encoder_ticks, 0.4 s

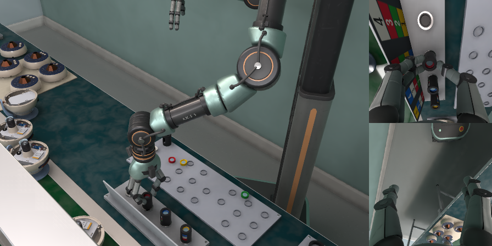R joints 6 0 109 0 -115 -90, 432 -237 266, 0 0 -100, 0 100 0, 126, tips 0 -75 146, 12 74 147, -12 74 147. L joints -6 35 66 39 -65 34, 335 516 58, 0 0 -100, -66 -76 0, 21, tips 0 19 145, 12 -19 146, -12 -18 146. Torso joints 931. Base. Camera 60 1229 893, 18 -77 -61, -97 -23 1
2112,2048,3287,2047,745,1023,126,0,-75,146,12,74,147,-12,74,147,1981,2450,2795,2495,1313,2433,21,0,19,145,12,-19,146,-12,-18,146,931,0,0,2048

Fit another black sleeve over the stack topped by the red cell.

2112,2048,3287,2047,745,1023,126,0,-75,146,12,74,147,-12,74,147,1981,2451,2791,2497,1316,1811,6,0,9,141,12,-8,142,-12,-9,143,931,0,0,2048
